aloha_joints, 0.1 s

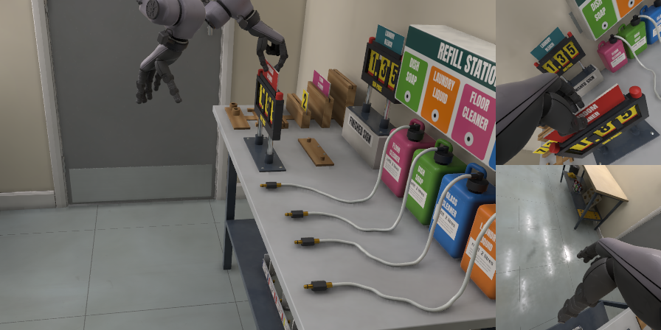R joints 52 -22 18 155 94 -15, 522 16 1024, 22 9 -97, -74 -63 -23, 96, tips 15 -12 123, 26 105 124, 5 106 125, -16 106 122, -40 102 103. L joints -8 -1 104 -42 -87 78, 365 380 1048, 2 9 -100, -18 -98 -9, 17, tips 15 -31 124, 22 -64 126, 5 -63 125, -11 -40 64, -27 -38 58. Torso joints 716. Base. Camera 1720 -200 1453, -83 32 -45, 33 94 6
[-0.140, -0.020, 1.807, -0.740, -1.517, 1.369, 0.18, 0.015, -0.031, 0.124, 0.022, -0.064, 0.126, 0.005, -0.063, 0.125, -0.011, -0.040, 0.064, -0.027, -0.038, 0.058, 0.916, -0.386, 0.307, 2.713, 1.648, -0.264, 1.00, 0.015, -0.012, 0.123, 0.026, 0.105, 0.124, 0.005, 0.106, 0.125, -0.016, 0.106, 0.122, -0.040, 0.102, 0.103, 0.716, 0.000, 0.000, 0.000]

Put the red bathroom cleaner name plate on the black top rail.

[-0.135, -0.024, 1.905, -0.742, -1.592, 1.300, 0.18, 0.015, -0.030, 0.124, 0.022, -0.063, 0.126, 0.005, -0.063, 0.125, -0.011, -0.040, 0.066, -0.027, -0.038, 0.059, 0.912, -0.386, 0.313, 2.712, 1.651, -0.266, 1.00, 0.015, -0.012, 0.123, 0.026, 0.105, 0.124, 0.005, 0.106, 0.125, -0.016, 0.106, 0.122, -0.040, 0.102, 0.103, 0.716, 0.000, 0.000, 0.000]
